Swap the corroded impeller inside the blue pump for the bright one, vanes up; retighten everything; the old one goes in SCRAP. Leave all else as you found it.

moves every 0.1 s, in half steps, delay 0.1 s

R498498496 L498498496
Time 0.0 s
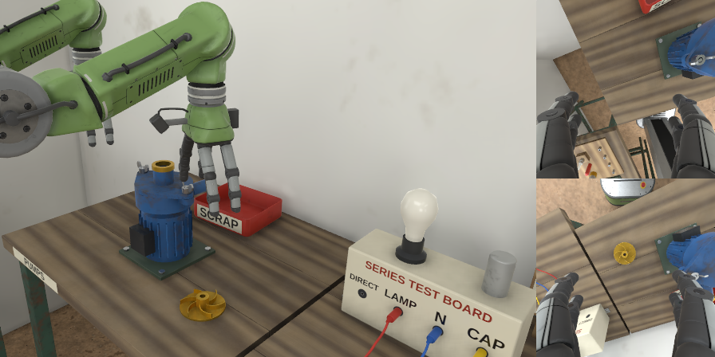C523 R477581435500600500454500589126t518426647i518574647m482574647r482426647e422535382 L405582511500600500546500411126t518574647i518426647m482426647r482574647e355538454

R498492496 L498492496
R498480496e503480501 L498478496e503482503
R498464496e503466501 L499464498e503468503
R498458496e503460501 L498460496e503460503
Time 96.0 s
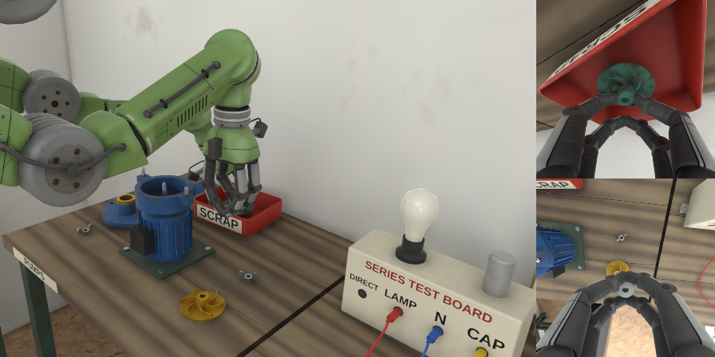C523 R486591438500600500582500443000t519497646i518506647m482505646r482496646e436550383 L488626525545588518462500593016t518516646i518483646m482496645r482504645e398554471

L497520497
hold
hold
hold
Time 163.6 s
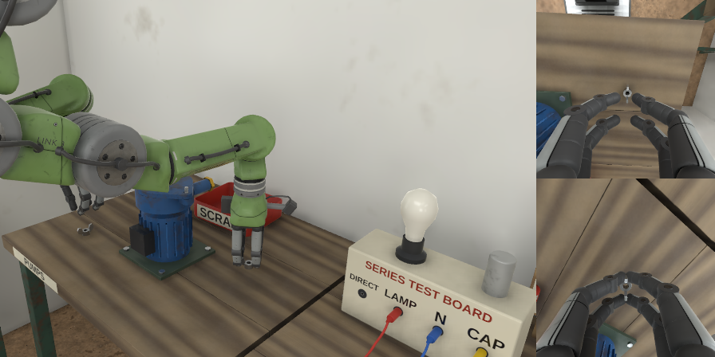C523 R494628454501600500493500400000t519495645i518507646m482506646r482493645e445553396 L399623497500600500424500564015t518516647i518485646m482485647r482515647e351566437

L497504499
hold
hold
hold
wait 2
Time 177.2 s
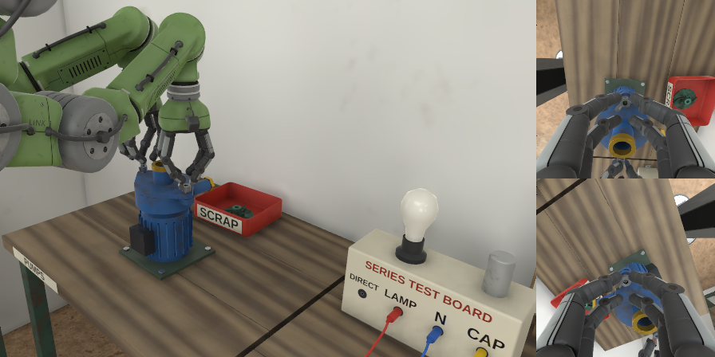C523 R462588466500600500412500453008t518488646i518512646m482512646r482488646e437546397 L436587490500600500554500584010t518513647i518487647m482487647r482513647e372545451

R499498498502378499500t500499500i500501500e500506500 L499498498500380500500e501500502
R499500498499380498500 L497500497500380500500e501502502
R497498499500380500500e501498502 L497498499500380500500e501500502
R497498499500380500500e501504502 L499498498500380500500e503498501
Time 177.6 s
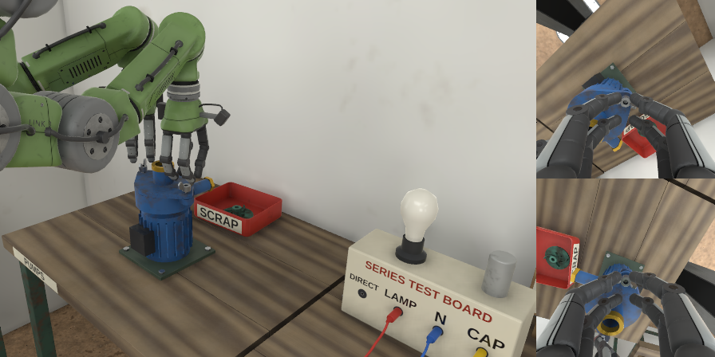C523 R463587466500600500477500403010t518487646i518513646m482513646r482487647e437545396 L436587490500600500473500596010t518513647i518487647m482487647r482513647e372545451

R499500498500380500500e501508502 L499500498498380501500e503500501
R499500498500384500500e500504500 L499500498500384500500
R499516498500408500500 L497516499500408500500
R499528498502444499500t500502500i500498500m500498500r500502500 L499530498500444500500t500498500i500502500m500502500r500498500
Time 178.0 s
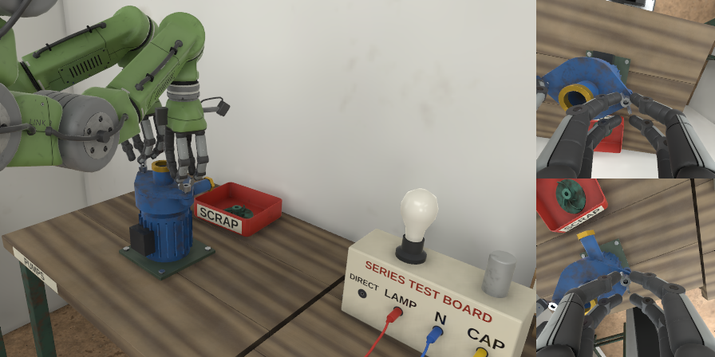C523 R462587466500600500549500413010t518487646i518513646m482513646r482487647e437546397 L436587490500600500415500553010t518513647i518487647m482487647r482513647e372544451

R498526496500512500500t500505498i500492497m500492497r500509497e497510495 L499524498500514500500t500495499i500506498m500506498r500493498e500524500
R499510498500576500500t500501500i500498500m500499500r500502500 L499508498500576500500t500499500i500502500m500502500r500498500
R500500500500612500500t500506498i500492497m500492497r500509497 L499500498500610500500
R500498500500618500500t500511495i500486493m500485493r500514493 L499500498500618500500t500501500
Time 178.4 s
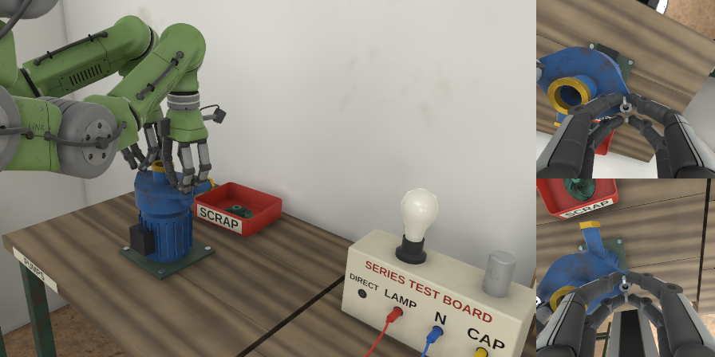C523 R462592466500600500557500418003t518489646i518509645m482510645r482492645e436548396 L435592490500600500411500545005t518510646i518489646m482491646r482511647e372547451

R499500498500618500500t500512494i500484492m500481491r500516491 L499500498500618500500
R499498498502618499500t500509496i500489495m500486494r500512494e501512502 L499500498500618500500e501506502
R499498498502618499500t500507497i500491496m500488495r500509496e500502500 L497500499500618500500r500498499e500498500
R499498498500618500500t500506497i500492496m500489495e500496500 L497498499499618498500i500502499
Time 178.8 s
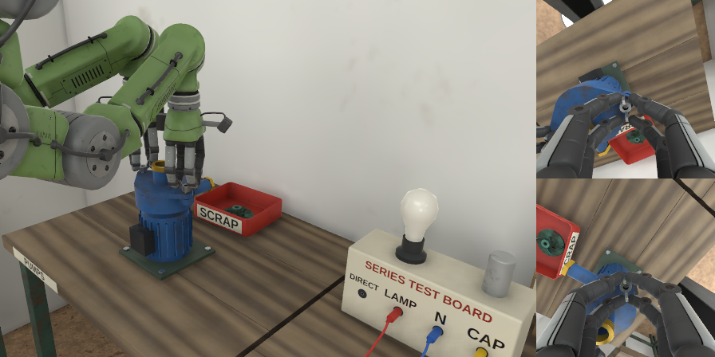C523 R462592466500600500488500401000t518491645i518506644m482509645r482494644e437552397 L436592490500600500463500593007t518511646i518488647m482490647r482512647e373550451

R499498498500618500500t500506498i500493497m500490496r500508497 L497500499500618500500i500503499e500500500
R499498498500618500500t500505498i500494498m500491496r500507497e500496500 L499500498502618499500r500497499
R499498498500618500500 L499498498502618499500e499494498
R499498498500616500500t500504498i500495498m500492497r500505497e500496500 L499498498500618500500i500504499
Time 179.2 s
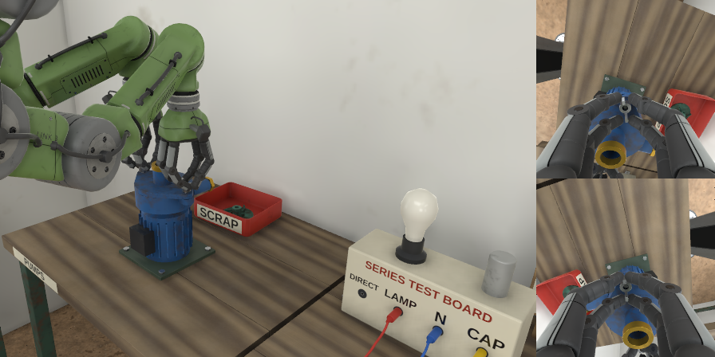C523 R462592466500600500413500451000t518491645i518507645m482509645r482494645e437552397 L436592490500600500552500585007t518511646i518487647m482490647r482512647e373550451

R499498498500616500500t500503498i500496498m500494497r500504498e501498502 L499498498500616500500e501498502
R499498498500618500500t500502499i500498499m500496498r500503499 L499500498500618500500t500502500i500502499m500497500r500500499
R499498498500618500500t500501500i500499500m500498500r500501500e501502502 L499500498499618498500
R499496498500608500500t500501500i500501500m500499500r500499500e499492498 L499496498499608498500t500502500i500501498m500498500
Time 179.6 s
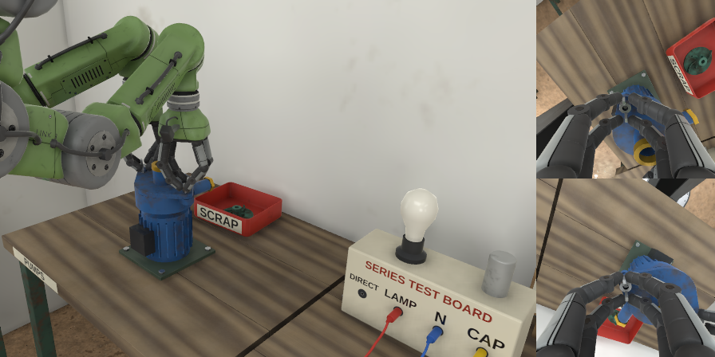C523 R462592466500600500405500530001t518490645i518507645m482510646r482493645e437552397 L435592490500600500598500519007t518511646i518488647m482489647r482511647e373551451

R499482498500554500500t500499500i500501500m500501500 L499480498500552500500r500500499
R499470498500488500500 L499468498500488500500
R499474498500430500500 L499474498500430500500
R497490497500398500500i500502501r500497501 L497490497500398500500i500499501r500501501
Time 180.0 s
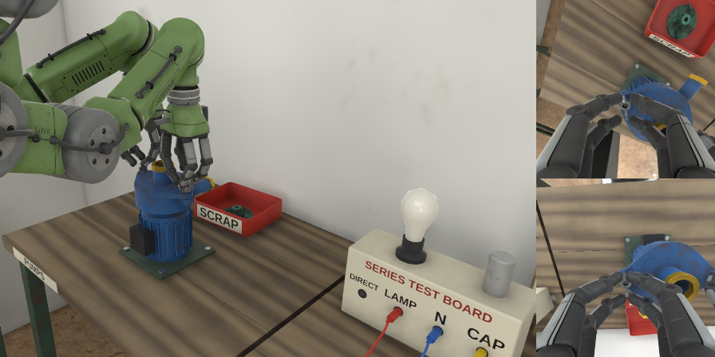C523 R463589467501600500424500565003t518489646i518508645m482511646r482492645e437549397 L436589490500600500598500480009t518513646i518488645m482487647r482512646e373551452

R497496499500384500500t500499500i500504501m500501500r500496501 L497498499500382500500
R497498499500380500500r500496501e500494500 L499500498500380500500
R499498498500380500500t500499501i500503501m500502501r500497501e501502502 L500500500500380500500e499486498
R499500498500378500500e501506502 L499498498501380502500e500496500
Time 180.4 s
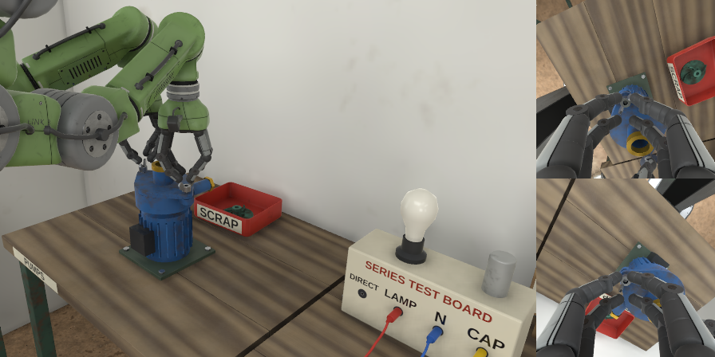C523 R462587466500600500400500494007t518488646i518511646m482512646r482489646e437545397 L435588490500600500584500554010t518513646i518487646m482487647r482513647e372545451

R499500498500378500500e501504502 L499498498501380502500e503500501
R499500498500380500500 L499498498500380500500e501504502
R499498498500380500500i500501500e501500502 L497500499500380500500
R497498499500380500500 L497498499500380500500e500502500
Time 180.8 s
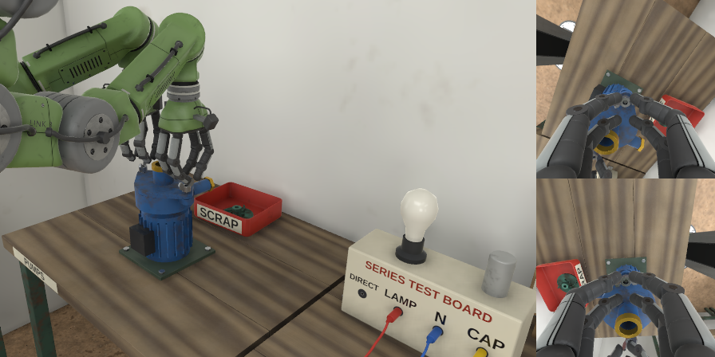C523 R463588466500600500439500421009t518487647i518512646m482513647r482488646e437545396 L436588490500600500515500599010t518513646i518487646m482487647r482513647e372545451

R497500499500380500500e501506502 L499500498500380500500e503502501
R499498498500380500500e500504500 L499500498500380500500e503502501
R499498498500380500500e500504500 L499498498500380500500e500498500
R499500498500384500500 L499500498500384500500e501504502
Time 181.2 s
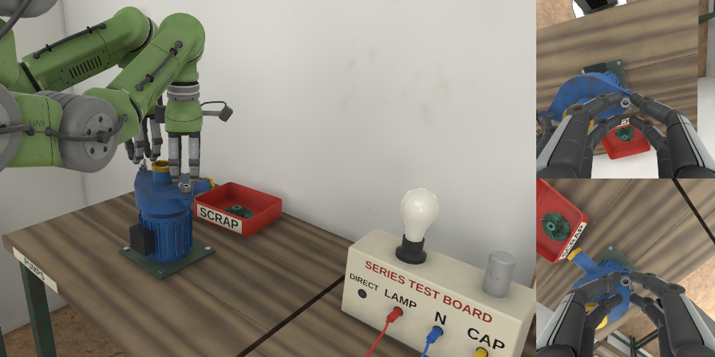C523 R462588466500600500519500402009t518487647i518513646m482513647r482488646e437546397 L436588490500600500436500577010t518513646i518487646m482487647r482513647e372545451

R499516498500408500500e498504496 L499516498500406500500
R499530498502438499500 L497528499500436500500
R499524498502468499500 L497524499500468500500
R497508499500488500500 L499508498
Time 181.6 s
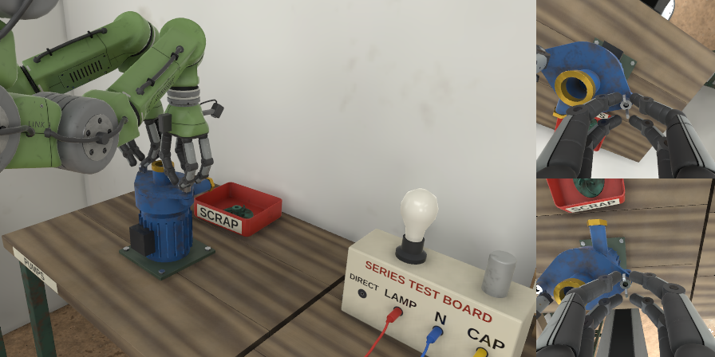C523 R462591466500600500575500434009t518487647i518513646m482513647r482488646e436546396 L435591490500600500402500521010t518513646i518487646m482487647r482513647e372547451

hold
L499498498500500500500
L499498498
hold
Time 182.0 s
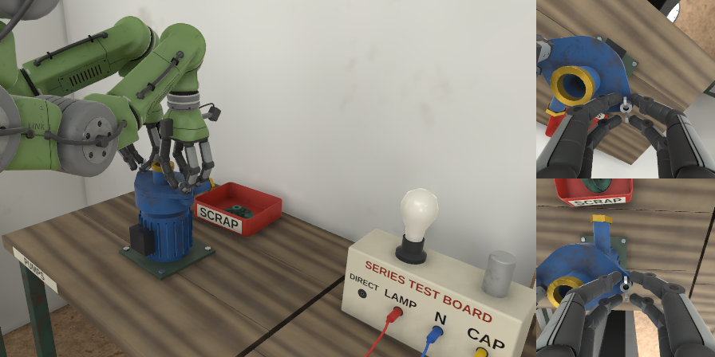C523 R462592467500600500579500438009t518487647i518513646m482513647r482488646e436547396 L436592490500600500401500516010t518513646i518487646m482487647r482513647e372547451

hold
hold
R499500498
R501500497
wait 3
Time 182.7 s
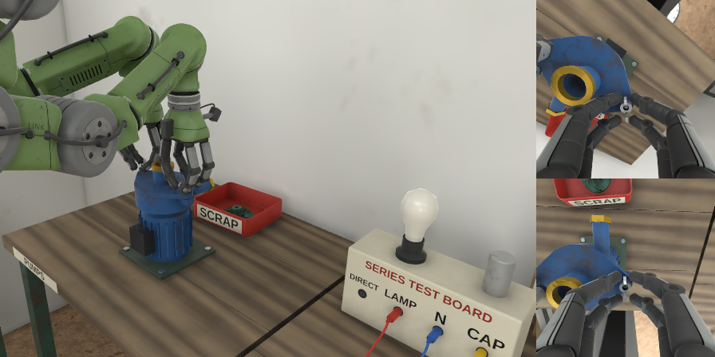C523 R463592466500600500579500438009t518487647i518513646m482513647r482488646e436547396 L436592490500600500401500516010t518513646i518487646m482487647r482513647e372547451

R497500499500546500500t500502499i500498499m500498499r500502499 L497498499500546500500t500498499i500502499m500503499r500497499
R497498497500592500500t500507497i500491496m500490496r500509496 L497498499500592500500t500491497i500513495m500513495r500487495
R497498499500616500500t500502499i500498499m500498499r500502499 L497500499500616500500t500498500i500503499m500503499r500496499
R499498498500616500500t500508497i500491497m500490496r500509497 L499500498500618500500t500493497i500514494m500512495r500486494
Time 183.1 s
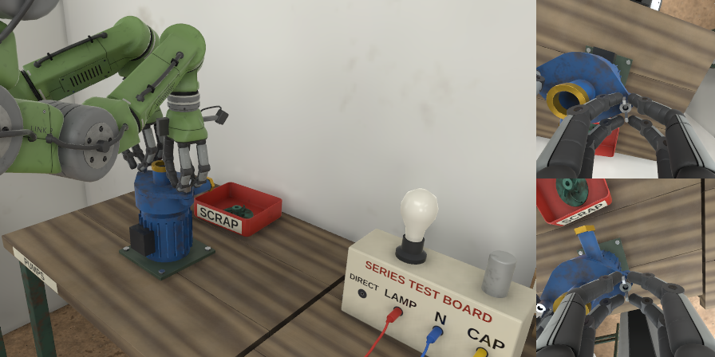C523 R462592466500600500556500417006t518488646i518510645m482511646r482490645e437548396 L435592490500600500411500545005t518510645i518489646m482491645r482511646e372548451

R499498498500616500500t500512494i500485493m500483492r500515493e502512504 L499498498500618500500t500503502i500498501m500496502r500502501e503508501
R499500498500618500500t500515493i500482491m500479489r500519490 L499498498500616500500i500498502
R499498498500618500500t500512494i500486493m500482491r500515492e501504502 L497498499500618500500t500504502i500497502m500495503r500503502e500502500
R499498498500618500500t500510496i500489495m500485493r500513494e500500500 L499500498500618500500t500502501m500497501e497500499
